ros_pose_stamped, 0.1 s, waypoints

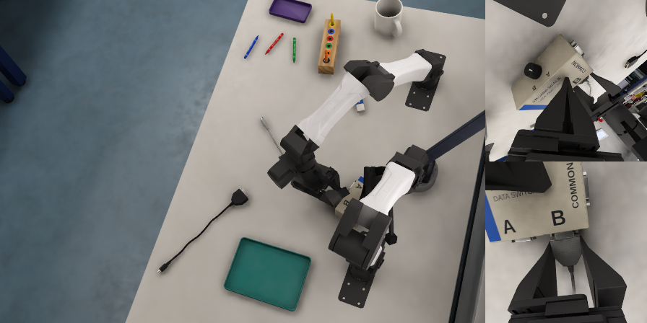R 187 146 29, -34 9 -94, 26 96 0, 39. L 114 159 59, 58 -3 -81, 77 36 53, 0. Camera -32 731 1658, 28 -33 -90, -92 -37 -14
right_pose: {position: {x: 0.1874, y: 0.1459, z: 0.0290}, orientation: {x: -0.132, y: -0.976, z: -0.022, w: 0.175}}
right_gripper: {position: 0.0390}
left_pose: {position: {x: 0.1141, y: 0.1592, z: 0.0591}, orientation: {x: 0.542, y: 0.783, z: 0.160, w: 0.260}}
left_gripper: {position: 0.0000}

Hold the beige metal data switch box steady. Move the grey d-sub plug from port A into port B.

right_pose: {position: {x: 0.1849, y: 0.1449, z: 0.0289}, orientation: {x: -0.180, y: -0.968, z: -0.032, w: 0.173}}
right_gripper: {position: 0.0290}
left_pose: {position: {x: 0.1141, y: 0.1593, z: 0.0592}, orientation: {x: 0.541, y: 0.784, z: 0.160, w: 0.259}}
